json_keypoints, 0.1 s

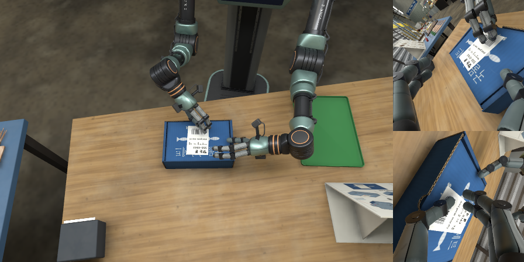R 579 -94 101, 41 62 -67, 37 56 74, 12, tips 0 -15 145, 12 15 146, -12 15 147. L 660 -15 145, 6 -94 -34, -67 21 -71, 113, tips 0 77 140, 12 -53 146, -12 -53 147. Base. Camera 987 6 922, -42 -13 -90, -20 98 -5
{"right": {"points": [530.1, -168.4, 181.7, 573.6, -103.2, 89.4, 585.4, -85.1, 113.3], "thumb": [0.0, -14.7, 145.2], "index": [11.5, 14.7, 146.2], "middle": [-11.5, 14.7, 146.9]}, "left": {"points": [652.9, 97.9, 186.1, 615.8, -0.5, 98.0, 704.5, -29.0, 193.0], "thumb": [0.0, 77.2, 139.8], "index": [11.5, -52.9, 146.4], "middle": [-11.5, -53.0, 146.5]}, "base": [0.0, 0.0, 0.000]}

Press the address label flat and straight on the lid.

{"right": {"points": [531.4, -167.8, 175.9, 572.2, -105.8, 79.0, 588.6, -81.2, 111.7], "thumb": [0.0, -26.0, 148.6], "index": [11.5, 14.4, 147.0], "middle": [-11.5, 14.3, 146.9]}, "left": {"points": [652.5, 121.0, 163.5, 618.1, 22.3, 77.5, 700.7, -5.4, 167.4], "thumb": [0.0, 67.2, 142.8], "index": [11.5, -52.6, 146.1], "middle": [-11.5, -52.7, 146.3]}}
